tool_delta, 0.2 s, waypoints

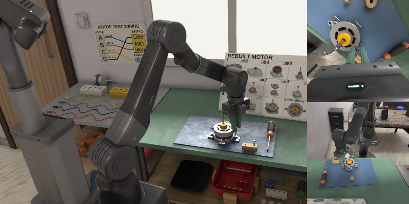R 262 732 1123, 0 100 0, 89 0 46, 16. Base. Camera 813, -6 45 89, 99 13 0

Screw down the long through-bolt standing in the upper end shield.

R499500500500500439500 B500500500
